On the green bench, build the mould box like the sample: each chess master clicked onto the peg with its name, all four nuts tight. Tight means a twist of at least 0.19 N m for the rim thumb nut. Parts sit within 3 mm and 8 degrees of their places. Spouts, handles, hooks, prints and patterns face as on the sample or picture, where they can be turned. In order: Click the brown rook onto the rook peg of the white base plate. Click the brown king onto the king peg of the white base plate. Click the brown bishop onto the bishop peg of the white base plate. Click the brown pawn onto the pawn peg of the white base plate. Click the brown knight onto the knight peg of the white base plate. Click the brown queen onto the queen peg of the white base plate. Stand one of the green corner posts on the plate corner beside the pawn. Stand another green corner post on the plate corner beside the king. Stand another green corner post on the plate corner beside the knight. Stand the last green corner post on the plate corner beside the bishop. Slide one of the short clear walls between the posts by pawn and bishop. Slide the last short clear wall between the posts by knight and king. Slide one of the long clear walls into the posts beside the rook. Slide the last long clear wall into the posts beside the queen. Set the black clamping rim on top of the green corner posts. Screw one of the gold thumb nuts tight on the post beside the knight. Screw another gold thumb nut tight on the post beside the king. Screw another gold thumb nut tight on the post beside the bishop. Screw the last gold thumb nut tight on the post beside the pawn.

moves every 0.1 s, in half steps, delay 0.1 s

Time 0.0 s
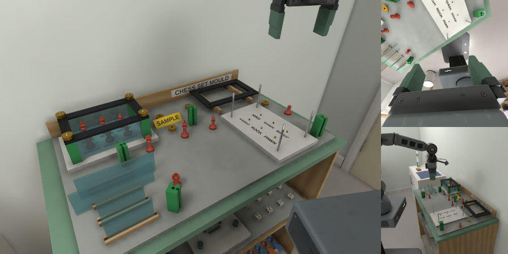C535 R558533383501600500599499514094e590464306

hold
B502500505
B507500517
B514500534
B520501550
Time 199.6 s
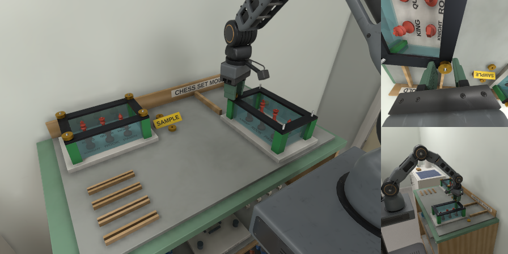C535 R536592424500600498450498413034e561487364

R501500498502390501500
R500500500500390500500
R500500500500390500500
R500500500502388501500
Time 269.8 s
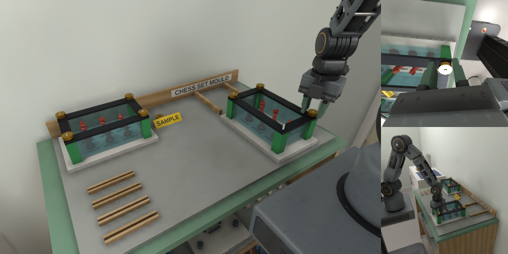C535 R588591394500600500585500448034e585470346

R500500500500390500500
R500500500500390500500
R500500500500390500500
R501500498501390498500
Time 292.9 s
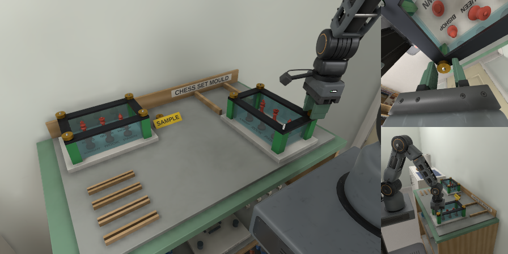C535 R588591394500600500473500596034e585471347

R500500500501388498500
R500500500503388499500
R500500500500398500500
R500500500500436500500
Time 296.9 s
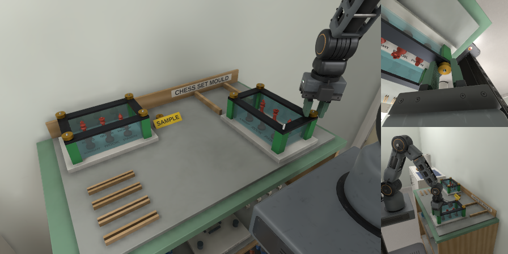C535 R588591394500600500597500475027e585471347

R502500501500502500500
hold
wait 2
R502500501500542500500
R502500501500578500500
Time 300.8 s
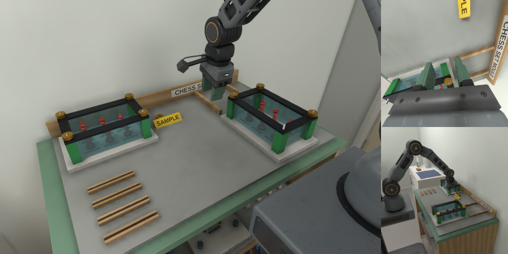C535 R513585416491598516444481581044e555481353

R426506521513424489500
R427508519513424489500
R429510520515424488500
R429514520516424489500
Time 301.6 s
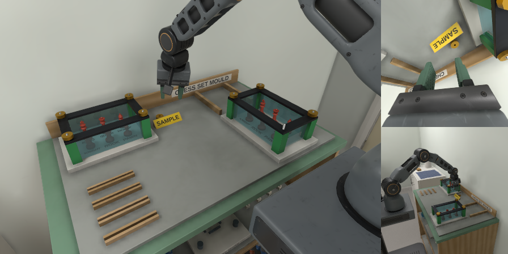C535 R481592425486596523403492476044e538499360

R455546512513446489500
R475542506509466494500
R492524502504482498500
R499508502
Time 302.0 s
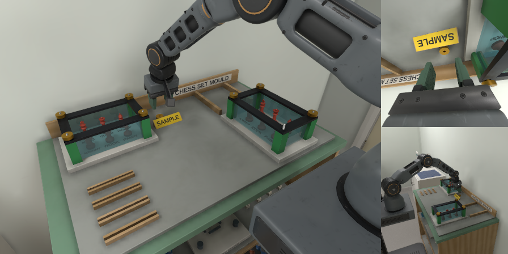C535 R475600427485596525414500449044e533508362

hold
hold
R497502505495502497500
R495508509490502494500
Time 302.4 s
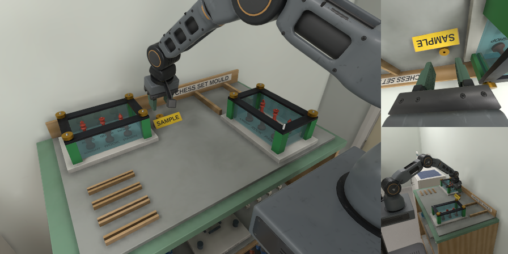C535 R475601427486596524414500449044e533509363

R495524511485500491500
R496534510481500489500
R497536505483500490500
R499532502488500493500
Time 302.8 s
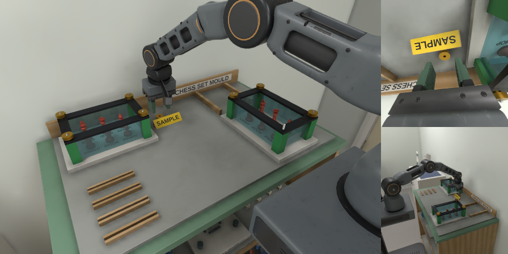C535 R474607429493599512414500449044e530522367

R500526500493500496500
R499526502
R499524502
R499522502
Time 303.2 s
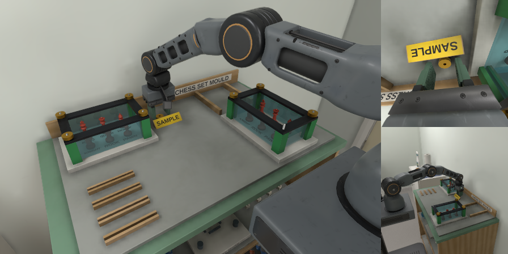C535 R474613429495600508414500449044e530529368

R499514502
hold
hold
hold
hold
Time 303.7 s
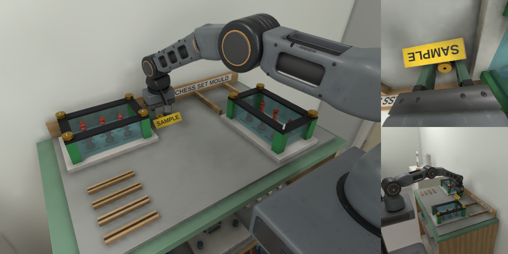C535 R474615429495600509414500449044e529531368

R501498503500500500460
R500498504500500500460
R498500503500500500460
hold
R500500500500500500460
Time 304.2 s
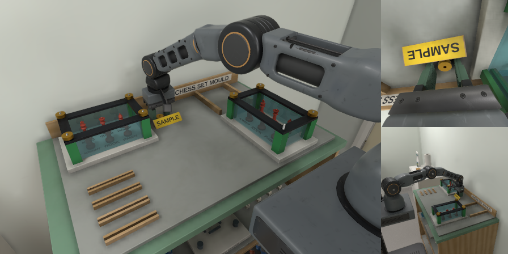C535 R473615430495600509414500449032e529532368

hold
hold
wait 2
R500496500
R501478498
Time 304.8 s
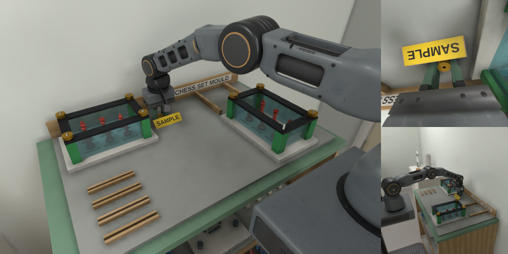C535 R473614430495600509414500449027e529532368

R504454498
R508426495500502500500
R515410491500504500500
R528406484500508500500
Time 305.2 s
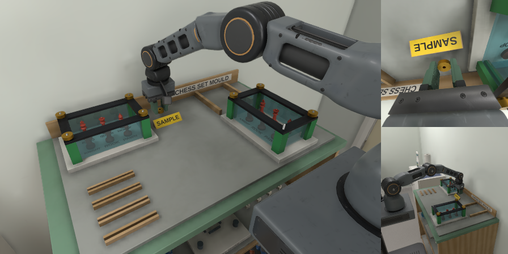C535 R474602429495599509414500450027e532518366

R542412477498510499500
R560428467498514499500
R574448456498518499500
R584470451498520499500
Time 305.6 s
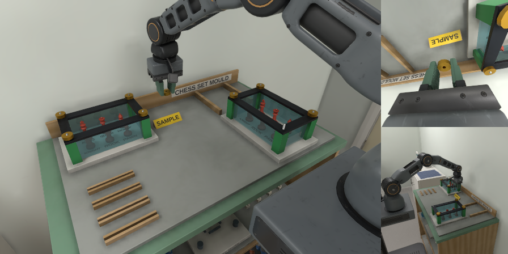C535 R485585423496599509409500458027e540496360

R590488449498522499500
R591498450498522499500
R592500449498522499500
R592502449498522499500
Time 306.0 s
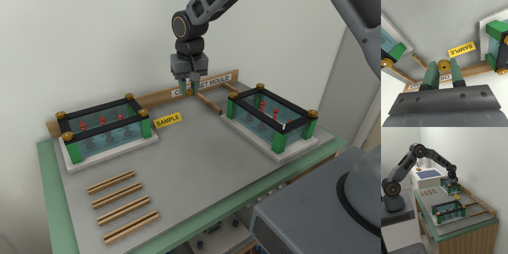C535 R504582412497600509404500473027e551482352

R591502448500522500500
R591502448500522500500
R591500448499522497500
R591500450499522497500
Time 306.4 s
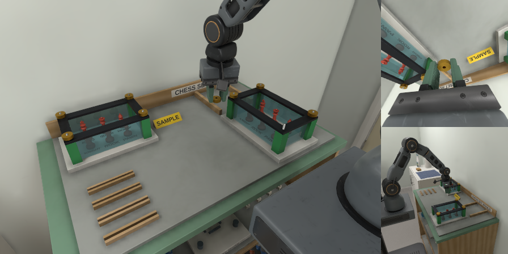C535 R524582400498600510401499489027e561472343

R591502450500522500500
R590502449500522500500
R590500449498522499500
R587500450498520499500
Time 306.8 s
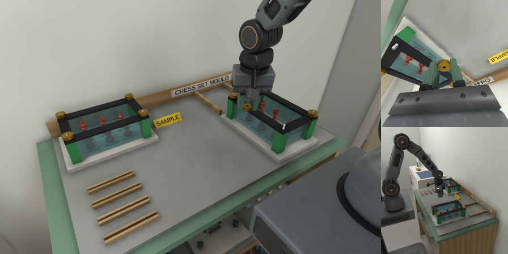C535 R544582389500600510400499506027e571467334

R583502452501520498500
R568502462501516498500
R549500474500512500500
R523500489
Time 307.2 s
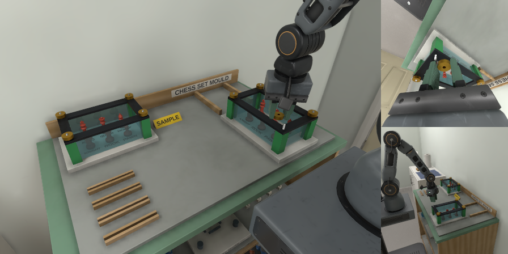C535 R560582379501599510402499519027e578464326

R507500497
R500500500499500497500
hold
hold
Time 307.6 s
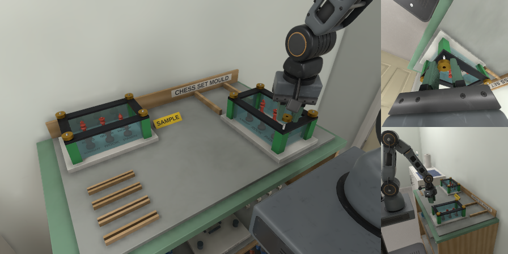C535 R562582378502599510402500521027e578464325

R500502504499500502500
R501506506
R501508506
R501508506499500502500
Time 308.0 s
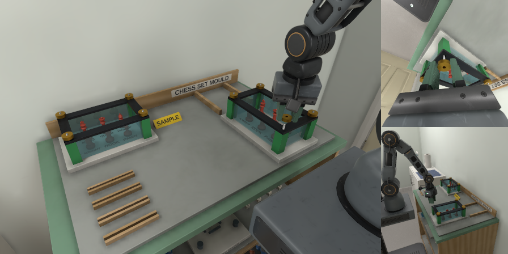C535 R562583379502600509402500521027e578464327

R501508506
R502508504
R502510501
R500512500
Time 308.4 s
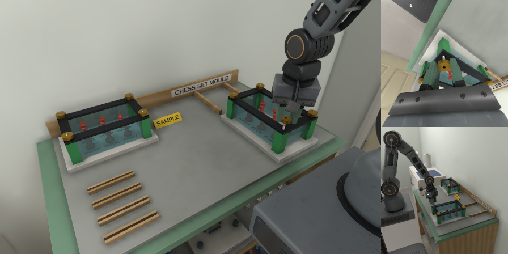C535 R562585380501600509402499521027e577465330

R498510499
R499508497
R499510497
R499514497497500501500
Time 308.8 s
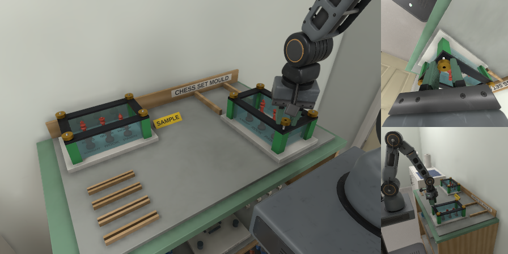C535 R563587380501600510402499521027e576465332

hold
hold
hold
R499504497
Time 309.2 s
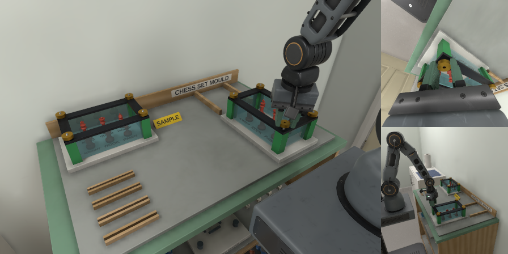C535 R563588380501600509402499521027e576466333

R499508497
R498510499
R498508499
R499506497
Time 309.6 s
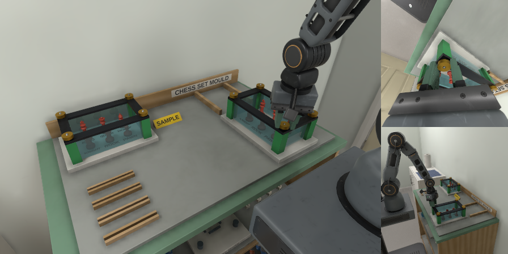C535 R563589380501600509402499521027e576466334

hold
hold
R499506497500500500510
hold
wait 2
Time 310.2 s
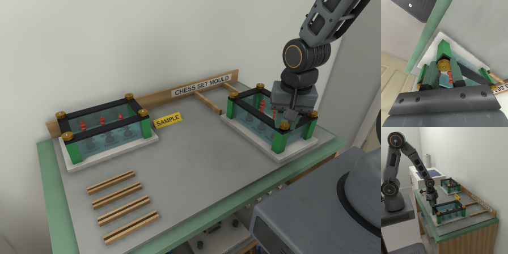C535 R563590379501600509402499521032e575466335

hold
hold
R499498502497494501500
R501496503496484500500
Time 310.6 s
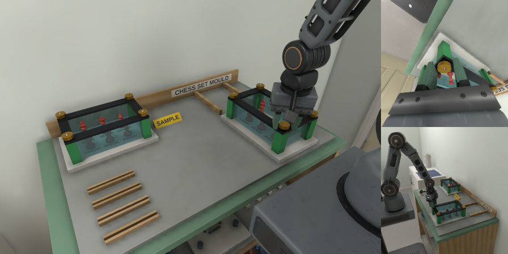C535 R562590379501600508402499521037e575466335

R501496503494478499500
R501498503493474500500
R500500500493474500500
R501500498493474500500
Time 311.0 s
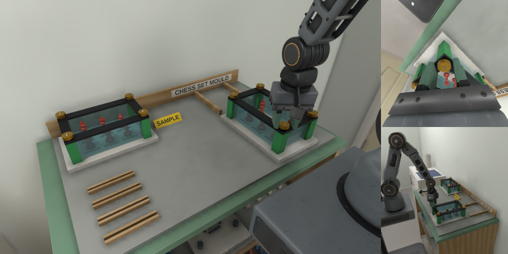C535 R563590380500600503400500503037e576467336

R501500498494480499500
hold
R499500502500498500500
R500500500
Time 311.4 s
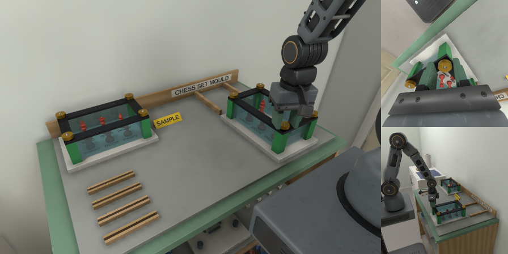C535 R563590380500600500400500492037e575467337

hold
R500500500500500500486
hold
R499502502
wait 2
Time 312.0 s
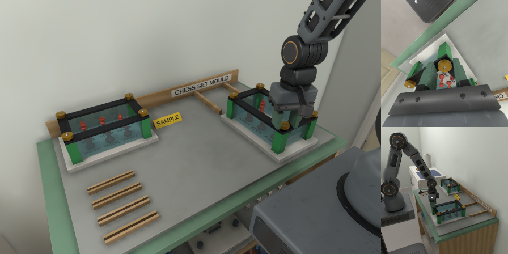C535 R563590380500600500400500492030e575467337

hold
R503500499500526500500
R503500499499570502496
R503500499499600502500
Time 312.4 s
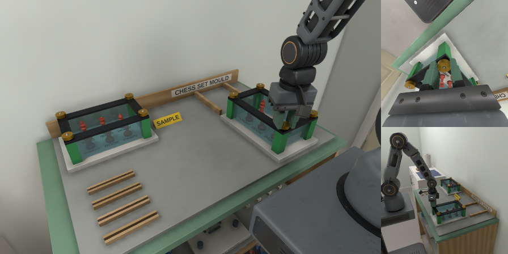C535 R563590380500600500400500507026e575467337

R501500498499608502500
R498500499499610502500
R497500501499612502500
R496500502499612502500
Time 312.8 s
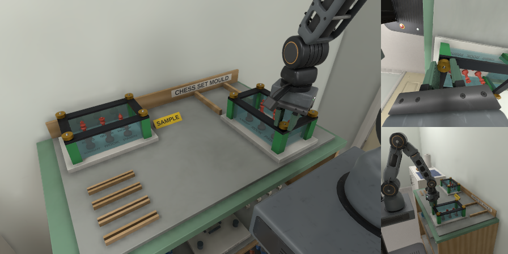C535 R563590380500600500437500578025e576467337

R496500502499610502500
R495500504500610500500
R494500506502610501500
R493500507501612503500
